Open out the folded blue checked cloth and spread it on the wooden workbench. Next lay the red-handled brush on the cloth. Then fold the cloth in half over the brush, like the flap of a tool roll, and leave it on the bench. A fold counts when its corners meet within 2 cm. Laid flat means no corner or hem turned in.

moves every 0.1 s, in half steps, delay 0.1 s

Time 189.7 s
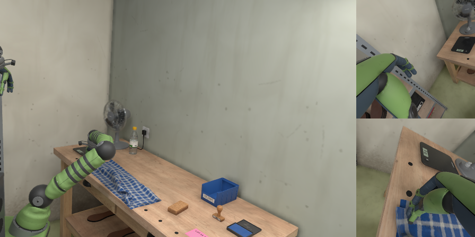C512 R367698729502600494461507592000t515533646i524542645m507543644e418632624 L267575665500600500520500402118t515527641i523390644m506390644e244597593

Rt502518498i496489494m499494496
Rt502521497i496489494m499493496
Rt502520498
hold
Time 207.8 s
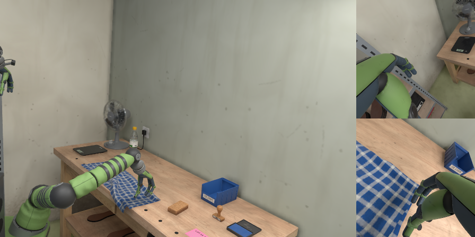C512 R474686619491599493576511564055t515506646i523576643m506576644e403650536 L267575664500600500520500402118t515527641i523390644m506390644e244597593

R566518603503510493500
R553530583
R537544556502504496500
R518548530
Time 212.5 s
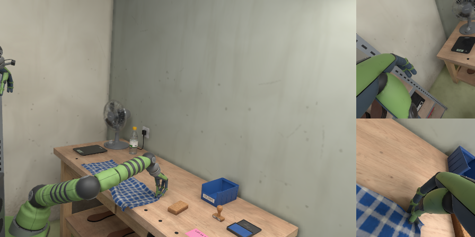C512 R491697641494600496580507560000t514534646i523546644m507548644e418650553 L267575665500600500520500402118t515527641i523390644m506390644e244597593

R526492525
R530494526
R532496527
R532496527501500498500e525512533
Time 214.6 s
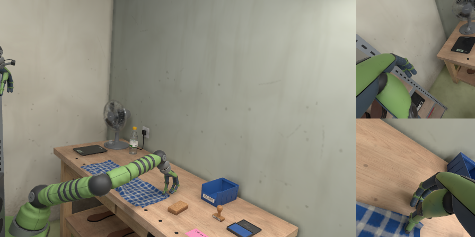C512 R506697653495600496580507560035t515516647i523566643m506566643e427653568 L267575665500600500520500402118t515527641i523390644m506390644e244597593

R505498504i500499500
hold
hold
hold
R496468498503486499500t500503500i500498500m500498500
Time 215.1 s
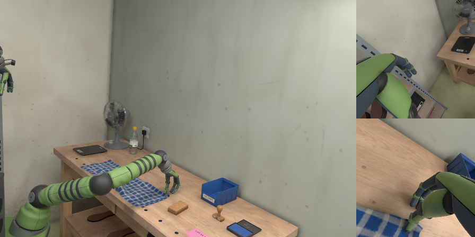C512 R507697653495600496580507560035t515516647i523566643m506566643e428653569 L267575665500600500520500402118t515527641i523390644m506390644e244597593

R492442494505472498500i500499500m500499500
R476434476505460498500t500507500i499496499m500498499
R456448456506454496500t500501500i499500500m500500501e490528448
R439470436506450496500t500499500i500500501m500499501
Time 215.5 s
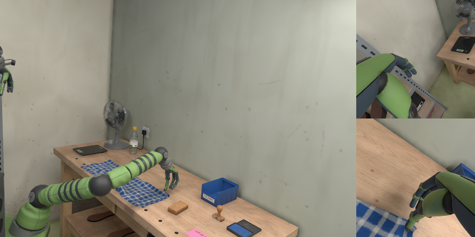C512 R504688651497600498567504574027t515521647i522563643m506564643e427654565 L267575665500600500520500402118t515527641i523390644m506390644e244597593

R427486424508450497500
R421494417507450499500
R417498415507450499500
R417498415507448499500e468562420
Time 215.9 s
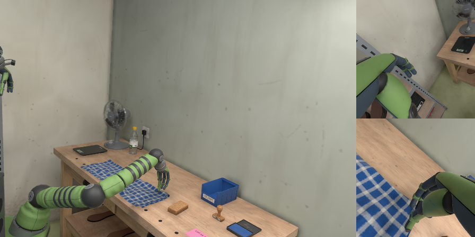C512 R492686638499600501544500590030t515519647i523564644m506564644e422662550 L267575664500600500520500402118t515527641i523390644m506390644e244597593

R415498416507448499500e469564427
R416498417505448498500e469562436
R417498415505450498500
R420500419505452498500e459532445
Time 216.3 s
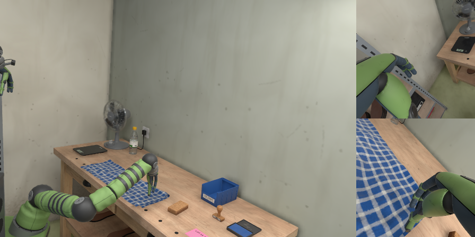C512 R478686625500600505516495599030t515519647i523564644m506564644e416672538 L267575664500600500520500402118t515527641i523390644m506390644e244597593

R426500426504454500500e451510448
R446498448504468500500e460494463
R471498472502482501500
hold
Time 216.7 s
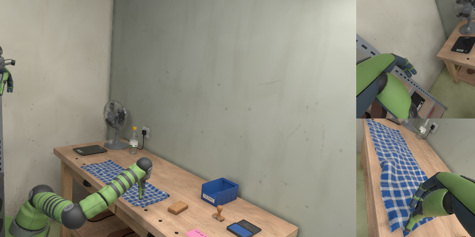C512 R469686615500600507496493600030t515519647i523564644m506564644e409674531 L267575664500600500520500402118t515527641i523390644m506390644e244597593

R496500498
hold
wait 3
R497498503
hold
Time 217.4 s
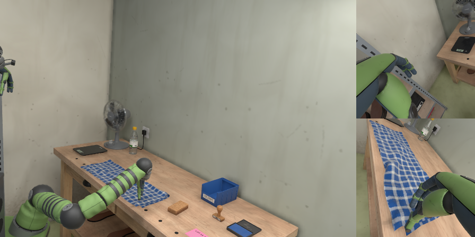C512 R469687615500600507495493600030t515519647i523564644m506564644e409673531 L267575664500600500520500402118t515527641i523390644m506390644e244597593

hold
hold
hold
R486514507504500500500e489498491
R474532515506500501500e476496481
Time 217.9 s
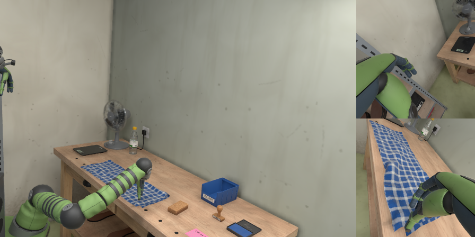C512 R468687615500600507495492600030t515519647i523564644m506564644e409673531 L267575664500600500520500402118t515527641i523390644m506390644e244597593

R471546516506500501500e466490474
R476548514e465486476
R486540507e474482484
R492532503e481486489
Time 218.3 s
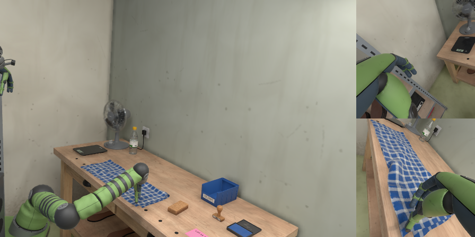C512 R464695618499599510495490599030t515519647i523564644m506564644e403671527 L267575664500600500520500402118t515527641i523390644m506390644e244597593

R497520501e489490495
Re495494498
R504500500e499492502
R511500500e502488505
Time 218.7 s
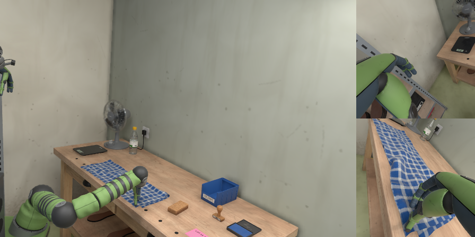C512 R464697618499599510495490599030t515519647i523564644m506564644e402669526 L267575664500600500520500402118t515527641i523390644m506390644e244597593

R518500499e505488509
R520500500
R520500500t499499500
R520500500
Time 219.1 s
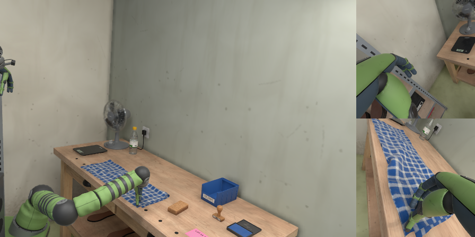C512 R468697618499599510495490599030t516519647i523564644m506564644e403668528 L267575664500600500520500402118t515527641i523390644m506390644e244597593

R520500500
R518500499
R513500501t499500500
R506500501
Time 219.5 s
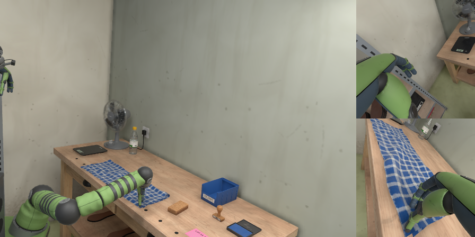C512 R471697618499599510495490599030t515518647i523564644m506564644e405667529 L267575664500600500520500402118t515527641i523390644m506390644e244597593

hold
Rt499500500
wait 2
R507500505t499500500
R511500509
R518500514
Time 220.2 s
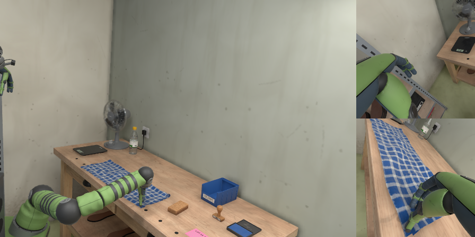C512 R471697618499599510495490599030t515518647i523564644m506564644e406667530 L267575664500600500520500402118t515527641i523390644m506390644e244597593

R518500514t499500500
hold
hold
R501500503
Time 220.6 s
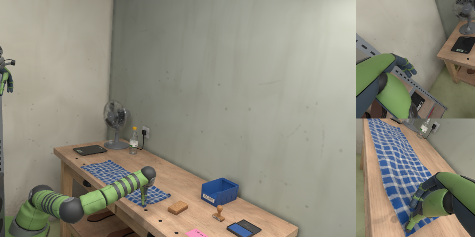C512 R474697620499599510495490599030t515518647i523564644m506564644e408667532 L267575664500600500520500402118t515527641i523390644m506390644e244597593

hold
hold
R499480502497516501500
R501460503495530502500
R507446503493544501500
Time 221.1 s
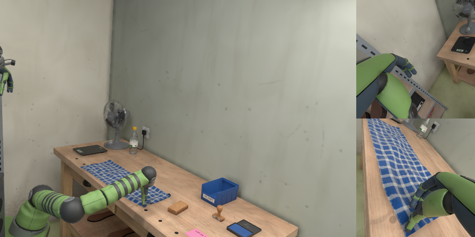C512 R474696620499600509499491600030t514518647i523564644m506564644e407664532 L267575664500600500520500402118t515527641i523390644m506390644e244597593

R515444505493548501500t501500500
R530452507490550502500
R541460507490548502500
R549464508490548502500
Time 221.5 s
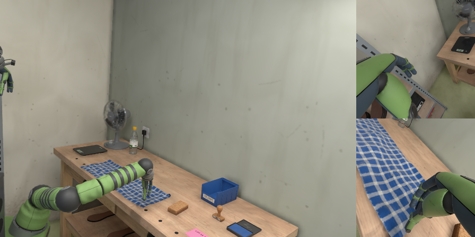C512 R478688620499600505526496597030t515518647i523564644m506564644e402651535 L267575664500600500520500402118t515527641i523390644m506390644e244597593

R551466507490548502500e498434545
R553466508490550502500
R551468507491546500500
R537478505494534499500
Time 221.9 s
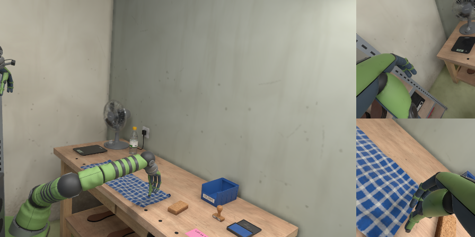C512 R486682621498600499551502586030t515518647i523564644m506564644e402640544 L267575664500600500520500402118t515527641i523390644m506390644e244597593

R519486502
hold
hold
hold
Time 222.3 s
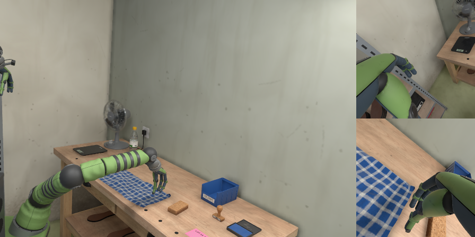C512 R490680621498600498561503579030t515518647i523564644m506564644e402637546 L267575664500600500520500402118t515527641i523390644m506390644e244597593

hold
R476510489497504501500
R452520475496506505500
R424532460493510506500
R410538451492512508500
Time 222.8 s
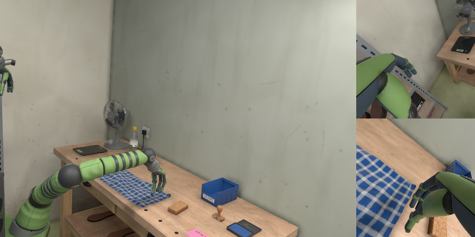C512 R486682619497600496562505578030t515518647i523564644m506564644e396635543 L267575665500600500520500402118t515527641i523390644m506390644e244597593

R403542446490514509500e416482457
R407544448491514509500
R426546461492510508500
R449550473496508505500
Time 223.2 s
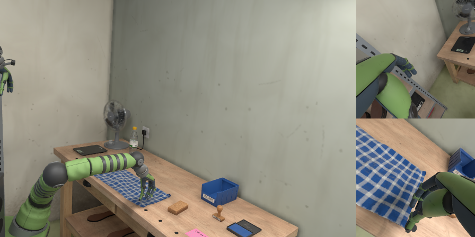C512 R471690610492599492568512573030t515518647i523564644m506564644e383632537 L267575664500600500520500402118t515527641i523390644m506390644e244597593

R471544487
R485538494
R495522498
hold
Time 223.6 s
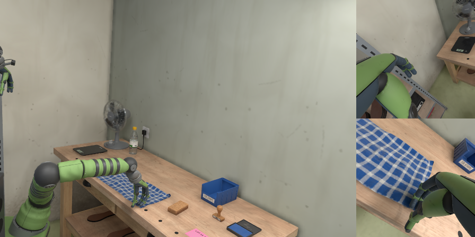C512 R466697608491599491569513571030t515518647i523564644m506564644e381632535 L267575664500600500520500402118t515527641i523390644m506390644e244597593

hold
R498502499
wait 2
R502502505
R509500510
R512500516i500501500m500500499
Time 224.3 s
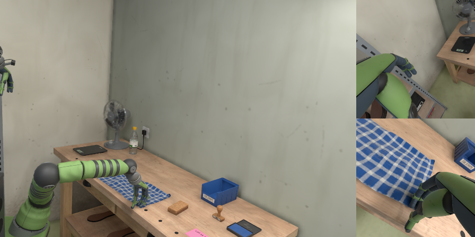C512 R466697608491599491569513571029t515518647i523562644m506563644e381632535 L267575664500600500520500402118t515527641i523390644m506390644e244597593

R512500516m500501500
R509500515
Ri501503501
hold
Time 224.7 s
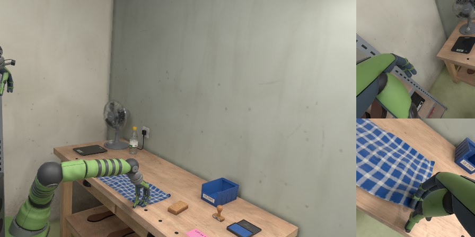C512 R468698610490599491569513571029t515518647i523562643m506563643e384632537 L267575664500600500520500402118t515527641i523390644m506390644e244597593

hold
Ri501504501m501501500
hold
R498488499500494500500i500504501m500502501
R498468499503484499500m500501501
R505450498504474495500
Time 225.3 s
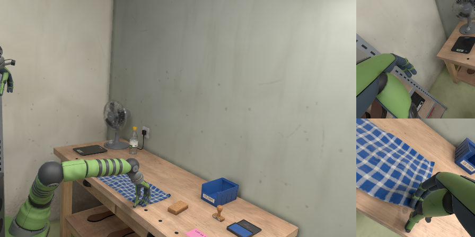C512 R468697611491599491568513572031t515518647i523565644m507564644e384632537 L267575664500600500520500402118t515527641i523390644m506390644e244597593

R514440498507468494500i500499500m500499500
R526442496507464494500i500498500
R536448494506464496500e552550492
R536460494505470498500
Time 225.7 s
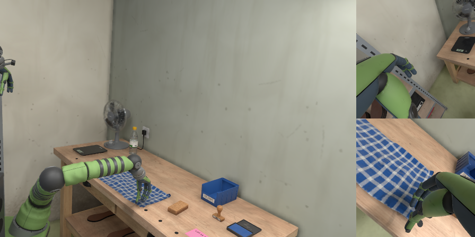C512 R471688610495600493555509583031t515518647i523565644m507564644e389639534 L267575664500600500520500402118t515527641i523390644m506390644e244597593

R524476495503482497500i500499500
R510488498
hold
hold
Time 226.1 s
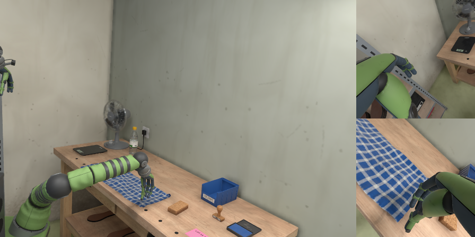C512 R475684610497600494546506589030t515518647i523563644m507564644e393643534 L267575664500600500520500402118t515527641i523390644m506390644e244597593

hold
R483490473499506502500t500498500i500503500m500502500
R467482446497510501500t500492500i500508500m500508500
R448472414497516501500t500486499i500513500m500513500
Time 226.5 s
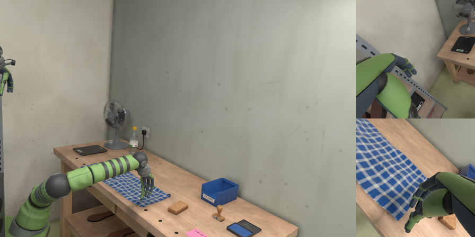C512 R474683606496600494548507588036t515516647i523567644m507567644e390642532 L267575665500600500520500402118t515527641i523390644m506390644e244597593

R438466398497518501500t500483498i500516500m500516500
R434464388497520503500t500487498i500512500m500512500
R434462388497520503500e402498459
R439466396497520503500e410502467
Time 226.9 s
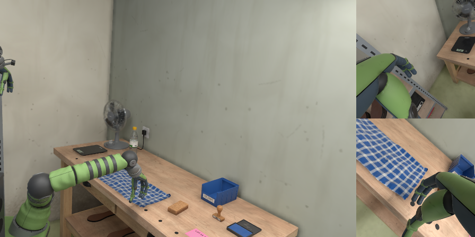C512 R464678589495600493557509582069t515499645i523583644m507583644e374640525 L267575664500600500520500402118t515527641i523390644m506390644e244597593

R446470410497518501500
R463480440
R479488469499506502500
hold
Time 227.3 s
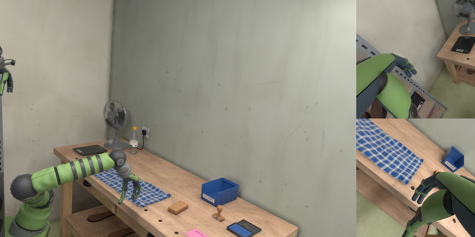C512 R457674577494600492563510577070t515498645i523583644m507583644e364641522 L267575664500600500520500402118t515527641i523390644m506390644e245597593

hold
hold
hold
R515504526497500501500t500506501i500494500m500494500
R532510556497502503500t500511502i500489500m500488500
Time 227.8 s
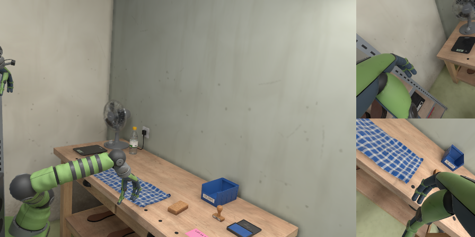C512 R457674577493599492563510577068t515499645i523582644m507582644e364641522 L267575664500600500520500402118t515527641i523390644m506390644e245597594

R552518586497504503500t500512502i500488500m500487500
R561522604495504502500t500512501i500487500m500487500
R566526612494504504500t500511500i500494499m500494499
R569526616494504504500t500503500i500494500m500495500e597468573
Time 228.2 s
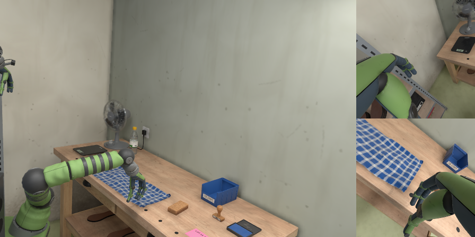C512 R466678592490599490564514575037t515514646i523567644m507566644e376635531 L267575664500600500520500402118t515527641i523390644m506390644e244597593

R569526616494504504500t500504500i500497500
R569524616495504502500t500503500i499496499m500498499
R569524616495504502500t500502500i500499500m500499500
R569524616495506502500t500501500
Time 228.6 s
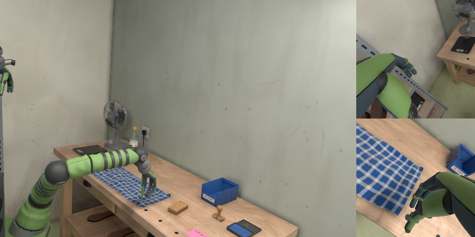C512 R478683611487598486566519573030t515518647i523563643m507564643e392630545 L267575664500600500520500402118t515527641i523390644m506390644e244597593

R570526614497506503500
R570526614495506502500e590504603
R567526611495504502500
R563528604495504502500
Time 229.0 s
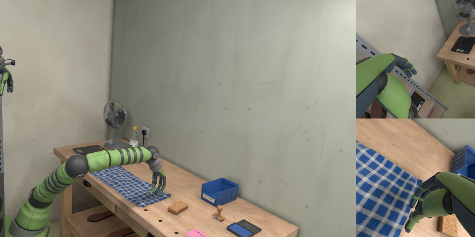C512 R490687629484597484567522570030t515518647i523563644m507564644e407630562 L267575665500600500520500402118t515527641i523390644m506390644e244597593

R554530585
R544532563
R534530541
R525526528
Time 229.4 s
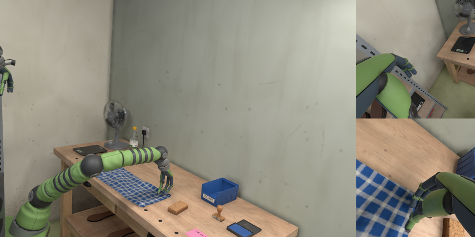C512 R498692641483597483568524569030t515518647i523563644m507564644e417634573 L267575665500600500520500402118t515527641i523390644m506390644e244597593

R519518521
R518512519500500500500
R518508519
R518506519
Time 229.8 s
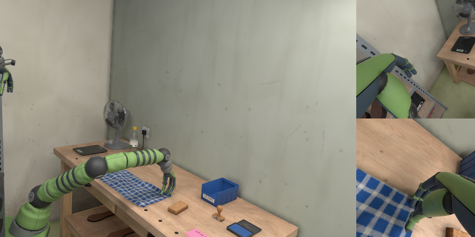C512 R501695645483597483568524569030t515518647i523563644m507563644e421637577 L267575665500600500520500402118t515527641i523390644m506390644e244597593

R517506521
R517506521
R517504521
R518502519
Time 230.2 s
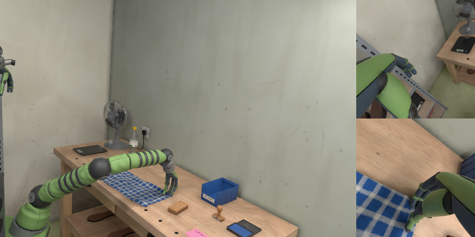C512 R504697648483597483568524569029t515518647i523563644m506563644e424639580 L267575665500600500520500402118t515527641i523390644m506390644e244597593

R516500518
R514500517m499501500
R510500513
Ri500502500
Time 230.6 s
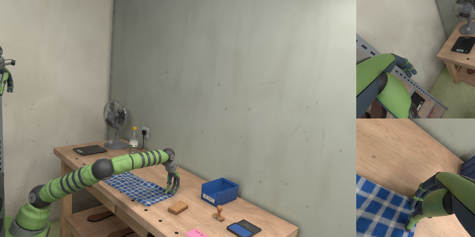C512 R507697651483597483568524569029t515518647i523562644m506563643e426641584 L267575665500600500520500402118t515527641i523390644m506390644e244597593

hold
Rm500502500
Ri500503500
hold
R499482497503496499500i500503501m501502501
R496456494506490496500
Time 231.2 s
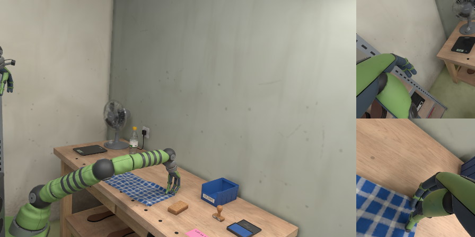C512 R507697651483597483568524569030t515518647i523563643m506563643e426642584 L267575665500600500520500402118t515527641i523390644m506390644e244597593

R489434475510482493500i500501501
R476430441511476490500i500499500m500499500
R465440410513472490500i500498500
R457452389513470490500
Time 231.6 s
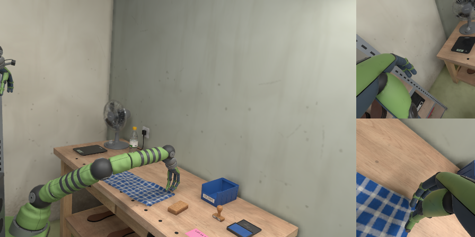C512 R506688647489598486561518577031t515518647i523565644m506564644e421638575 L267575665500600499520500402118t515527641i523390644m506390644e244597593

R457460389515470491500
R459466399512474492500
R469474421510480493500
R479484454
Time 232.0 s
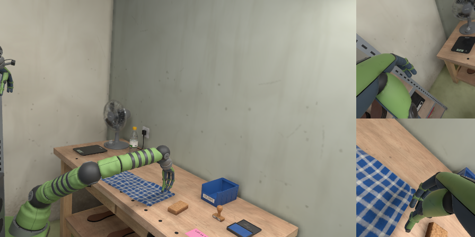C512 R500682629496600492549509587030t515518647i523564644m506564644e413639558 L267575664500600500520500402118t515527641i523390644m506390644e244597593

hold
hold
hold
hold
